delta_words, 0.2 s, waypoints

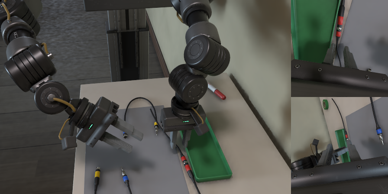R -32 491 433, 83 54 -14, -56 83 -7, 38. L 94 593 517, -3 100 -3, -98 -3 -17, 24. Camera 634, 0 63 77, 100 0 0

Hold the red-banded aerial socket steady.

R right 0 L down 2 tipaway 0
